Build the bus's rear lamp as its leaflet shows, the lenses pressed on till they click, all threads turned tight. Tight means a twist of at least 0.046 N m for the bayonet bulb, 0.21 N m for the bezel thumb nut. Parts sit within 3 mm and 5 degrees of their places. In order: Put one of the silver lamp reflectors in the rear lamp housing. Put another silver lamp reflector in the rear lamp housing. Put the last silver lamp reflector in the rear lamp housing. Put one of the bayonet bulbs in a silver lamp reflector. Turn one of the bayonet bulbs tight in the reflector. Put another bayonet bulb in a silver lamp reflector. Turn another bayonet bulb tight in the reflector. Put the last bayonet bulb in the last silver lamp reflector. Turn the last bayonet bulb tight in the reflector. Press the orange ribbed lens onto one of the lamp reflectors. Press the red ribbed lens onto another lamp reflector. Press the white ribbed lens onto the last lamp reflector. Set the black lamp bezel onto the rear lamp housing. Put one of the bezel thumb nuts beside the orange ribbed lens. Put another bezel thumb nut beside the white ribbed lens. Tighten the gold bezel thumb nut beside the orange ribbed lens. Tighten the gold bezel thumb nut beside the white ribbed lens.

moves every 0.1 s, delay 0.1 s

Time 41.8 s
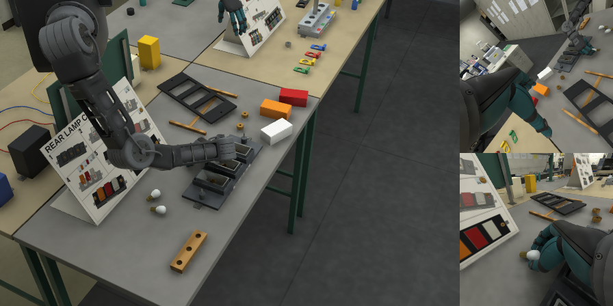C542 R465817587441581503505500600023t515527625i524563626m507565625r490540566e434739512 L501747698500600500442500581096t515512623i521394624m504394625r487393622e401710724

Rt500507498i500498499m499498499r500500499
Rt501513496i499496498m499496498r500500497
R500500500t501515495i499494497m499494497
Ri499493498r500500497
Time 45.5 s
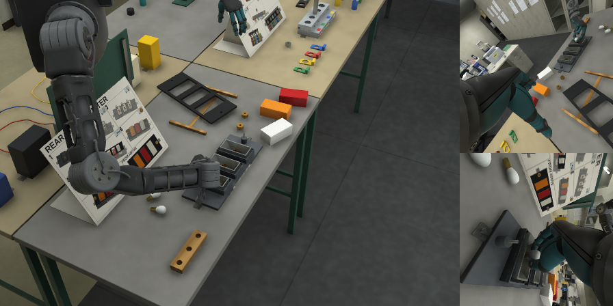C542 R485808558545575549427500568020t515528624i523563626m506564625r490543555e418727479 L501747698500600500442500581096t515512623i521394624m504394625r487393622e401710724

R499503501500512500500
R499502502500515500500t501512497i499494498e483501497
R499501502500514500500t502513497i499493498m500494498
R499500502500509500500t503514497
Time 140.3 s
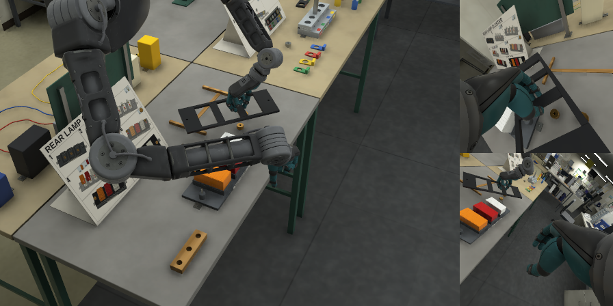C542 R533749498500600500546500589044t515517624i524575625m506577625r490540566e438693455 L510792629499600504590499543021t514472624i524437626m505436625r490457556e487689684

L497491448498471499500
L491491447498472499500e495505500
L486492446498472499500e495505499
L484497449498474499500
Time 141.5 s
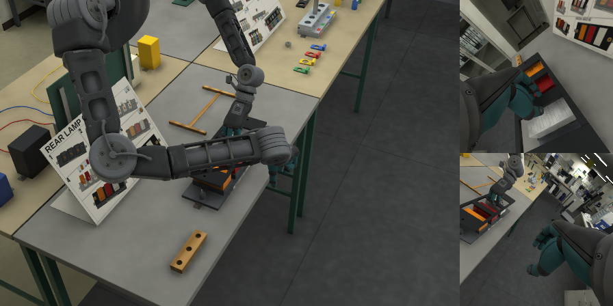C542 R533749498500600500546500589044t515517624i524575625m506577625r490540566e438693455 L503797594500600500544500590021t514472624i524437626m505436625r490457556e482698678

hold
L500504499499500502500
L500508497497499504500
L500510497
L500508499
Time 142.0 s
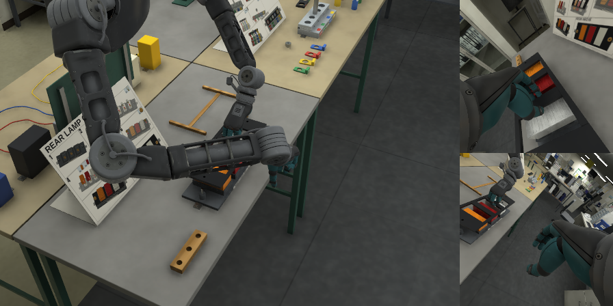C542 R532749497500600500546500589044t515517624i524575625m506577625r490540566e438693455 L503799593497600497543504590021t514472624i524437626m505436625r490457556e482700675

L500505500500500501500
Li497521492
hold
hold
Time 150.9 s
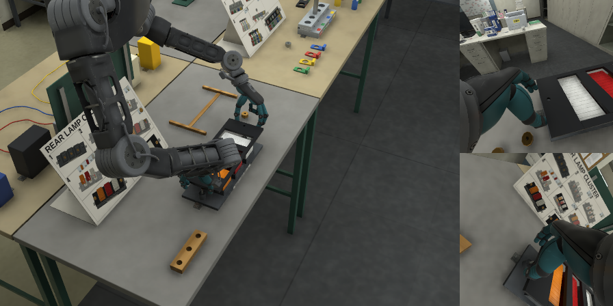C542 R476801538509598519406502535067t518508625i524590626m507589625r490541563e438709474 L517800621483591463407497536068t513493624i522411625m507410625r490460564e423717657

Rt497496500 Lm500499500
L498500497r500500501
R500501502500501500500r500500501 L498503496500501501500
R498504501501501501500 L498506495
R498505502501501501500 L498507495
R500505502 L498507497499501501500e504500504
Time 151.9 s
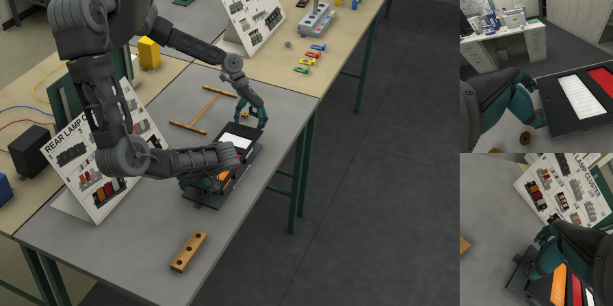C542 R475804537508598519407501536069t518505625i524590626m507590625r490540565e438710475 L517803620481591463407496536069t513494624i523410625m507410625r490460565e425717658

hold
R501496503 L498497498
R501494503 L498495498
R501492502 L498494498
R502492502 L499494498
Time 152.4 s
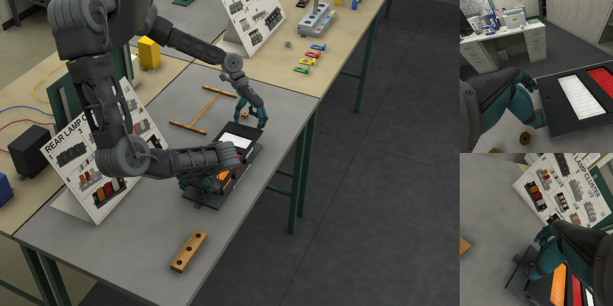C542 R475802537508598519407500536070t519505625i524590626m507590625r490540565e437709474 L517802620481591464407495536069t512494624i522410625m507410625r490460565e425717659

hold
L499498498
R501498503 L498499498
hold
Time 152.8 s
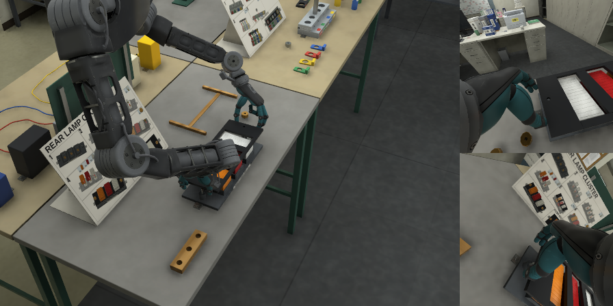C542 R475801537508598519407501536070t518505625i524590626m507590625r490540565e437709474 L517800620481591464407496536069t513494624i522410625m507410625r490460565e424717659

hold
hold
R502500502502500502500 L499501497501500502500
R502502502503500503500 L499503498502500504500
R502505502 L499505497
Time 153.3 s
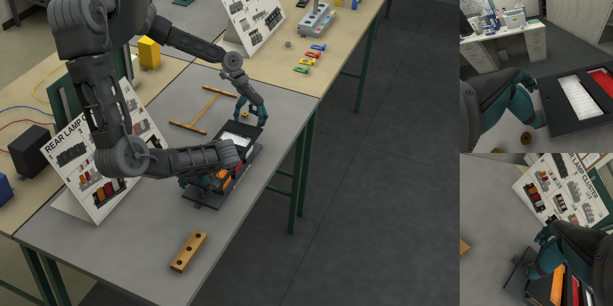C542 R475801537506598520407498536070t519505625i524590626m507590625r490540565e438709474 L517801620480591465407494536069t512494624i522410625m507410625r490460565e425717658

R502506502501500501500 L498507497
R501505502 L498506497
hold
hold
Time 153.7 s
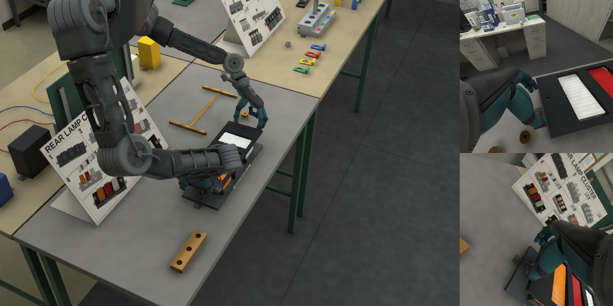C542 R475804537504598521407496536070t518505625i524590626m507590625r490540565e439710476 L517803620479591465407492536070t512495624i523410625m507410625r490460565e426717658

hold
hold
R501496502 L498498498
R501494502 L498495498
R502492502 L499493498
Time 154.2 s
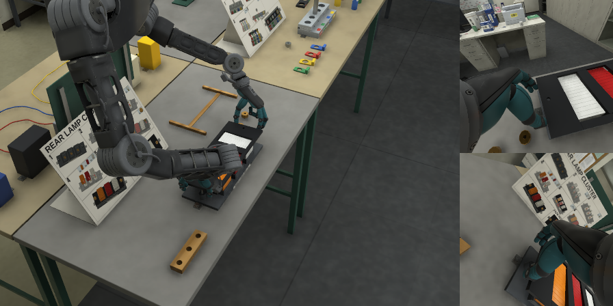C542 R474803537504598521407496536070t518505625i524590626m507590625r490540565e438710475 L517802620479591465407492536070t512495624i523410625m507410625r490460565e426717658

R502493502 L499494498
R502494502 L499496498
hold
hold
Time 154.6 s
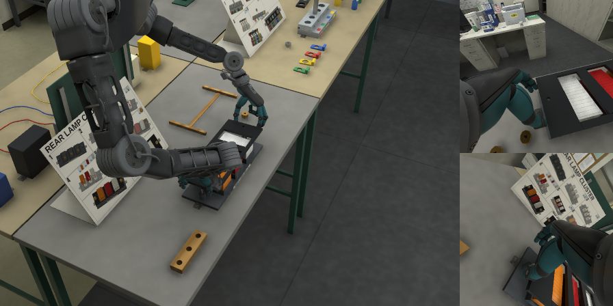C542 R475801537504598521407496536070t518505625i524590626m507590625r490540565e438709474 L517800620479591465407492536070t512495624i523410625m507410625r490460565e425717659

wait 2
R503501501501500501500 L501501497501501503500
R504504501503501503500 L503503496502501504500
R505506501 L503505496502501503500
R503506502 L500507497
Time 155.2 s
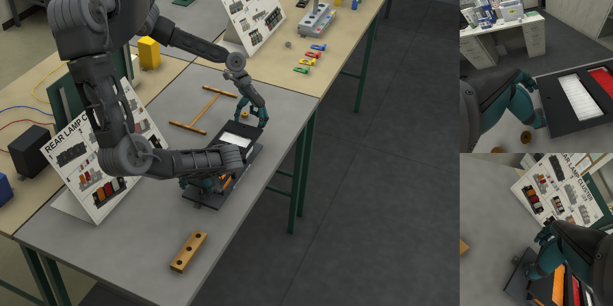C542 R475803537502597523407493537070t518505625i524590626m507590625r490540565e439710476 L518801619475591468408488536070t512495624i523410625m507410625r490460565e427718658

R501504502 L498505498
R502502502500500500500 L499502498
hold
hold
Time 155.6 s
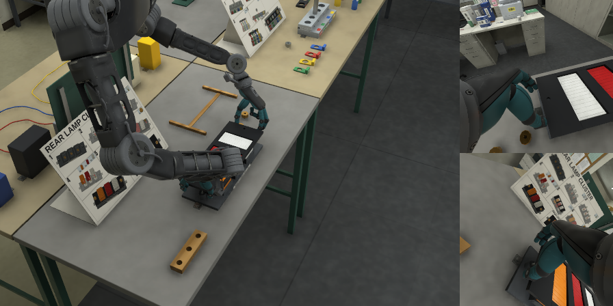C542 R475804537501597523407493536070t518505625i524590626m507590625r490540565e440710477 L518803620475591468408487536070t512495624i522410625m507410625r490460565e428718658

hold
R502502502 L499504497
R502506501 L498508497
R502508501 L498510497499500501500
R501509501 L498511497
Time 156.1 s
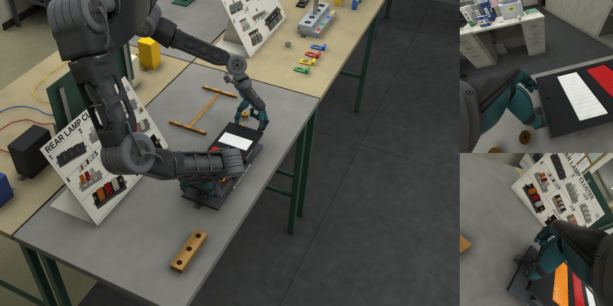C542 R475806537501597523407493536070t518505625i524590626m507590625r490540565e440711478 L518805619475591468408488536070t512495624i522410625m507410625r490460565e429718657

R501510502 L498511496
R501510502 L498511496
R502510502 L498511496
R502509502 L498510496
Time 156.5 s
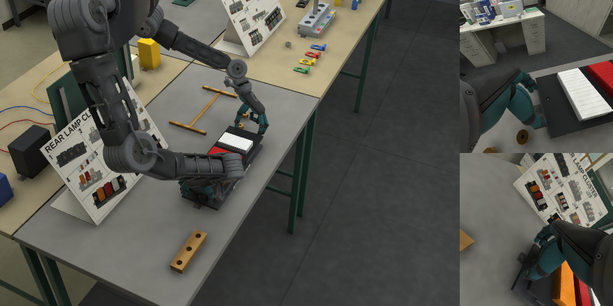C542 R475810537501597523407493536070t518505625i524590626m507590625r490540565e441712481 L518809620475591468408487536070t512495624i522410625m507410625r490460565e431719656

R502506502 L498507496
hold
hold
R501500502
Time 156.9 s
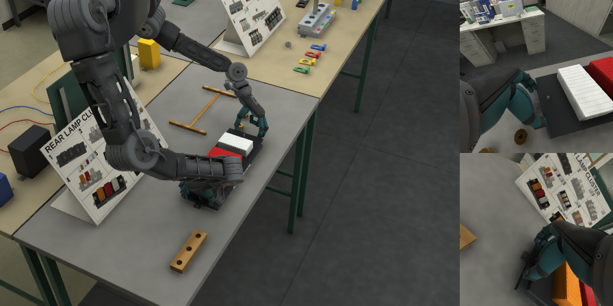C542 R475813537501597523407492536070t518505625i524590626m507590625r490540565e442712483 L518812620475591468408487536070t512495624i522410625m507410625r490460565e432719656

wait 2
R499499498 L500500500t503502500
R497498494t497497500i500502500m499501501r500500501 L502499504t503503500i502499500m500499500r500500501
R496494491500500500500t498496500i500503500m499503501 L504495507500500500500t503504500i501497500m500497500
R496490491r500500501 L505491508t501504500r500500501
R498492494m500502500 L503492506
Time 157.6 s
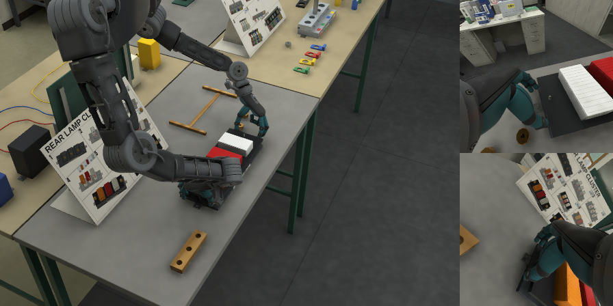C542 R474811534501597523407493536076t515502625i524592626m506592626r490540565e440711479 L519810621475591467408487536075t515498624i524408625m507408625r490460565e432719657

L501496503t500501500
hold
hold
R500487500t500503500i500495500m500494500 L500489500t500493500i500507500m500506500
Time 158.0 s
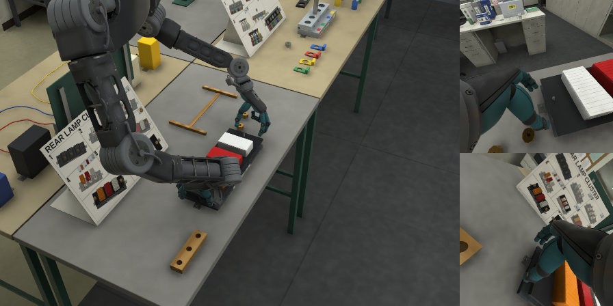C542 R474810533501597523407493536077t515501625i524593626m506594626r490540566e439711478 L519809623475591467408487536078t515500624i523407625m507407625r490460566e432718658

R499473499t500510500i500489500m500488500 L500478500t500496500i500503500m500502500
R497464494i500489500m500488500e488491478 L500469501502501499500t501484501i500508501m499508500r500500499
R494466488t500509500i500489500m500488500 L499469505504503497500t500495500i500506500m500505500r500500501
R486479473t500508500i500495500m500495500 L498480518507507494500t500496500m500505500
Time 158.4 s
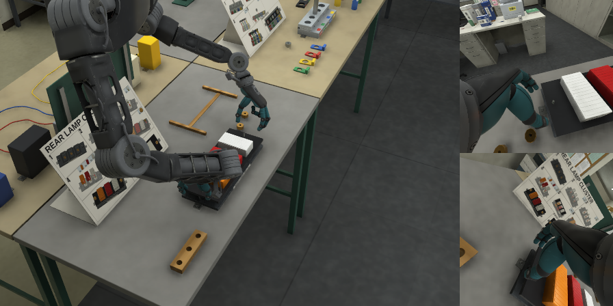C542 R473799532501597523407493536058t515509625i524582626m506582626r490540566e435707470 L519800623475592469408488537062t515490625i523413626m506413625r490460565e427717661

R478495458t499507500i500495500m500496500 L496495532509510491500t500500499i500504500m500505501r500500501e490490519
R472505450t500502499m500497499 L494507540511512488500t500490499i500504500m500506500r500500499
R472508449t500502500m500499500 L492514542512512487500t500499500i500501500m500503500r500500499
R473508450t500504499i500497499m500497499 L494517543511511487500
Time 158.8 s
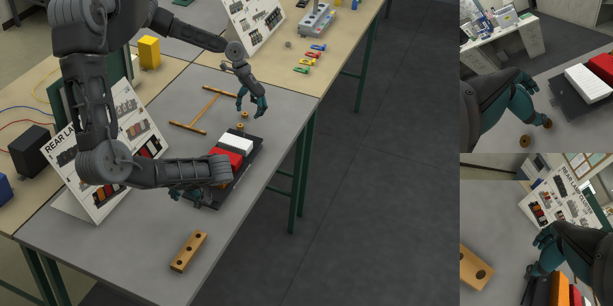C542 R464796515501597523407493536045t515516625i524576626m506576625r490540566e426700458 L517798636485598485413494549050t515484624i523419625m506419625r490460566e424712670

R474508450t500502500i500500499m500501500 L495516540509510489500m500499500
R474508451i500501500 L495514533507508492500r500500501
R475508453t500499500 L496510524504505494500
R479506460 L498506513502502497500
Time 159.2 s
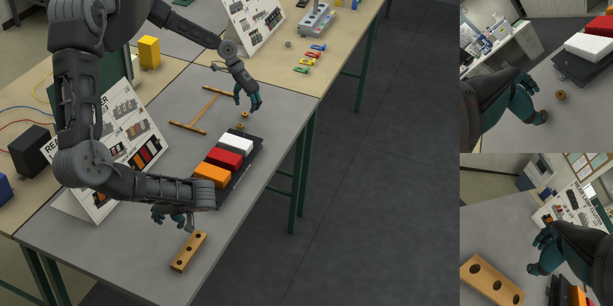C542 R454800495501597523407493536043t515518624i524576625m506576625r490540566e419693451 L516804652498600499419499559054t515488624i523419625m506419625r490460566e423708677

R484505470 L499502505501501499500
R492503484 L501501501
hold
L500500500
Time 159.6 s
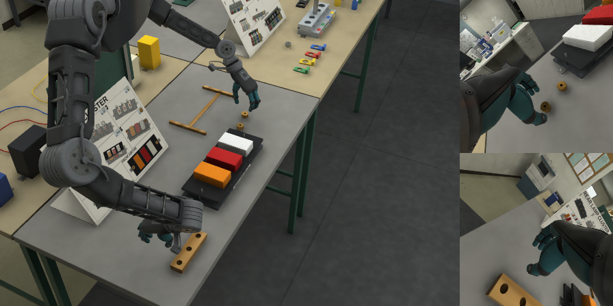C542 R448801484501597523407493536044t515517624i524577625m506577625r490540566e416691449 L515805654500600500420500560054t515488624i523419625m506419625r490460566e424708677

hold
hold
hold
L501511499t500495500i500505500m500505500
L502522498
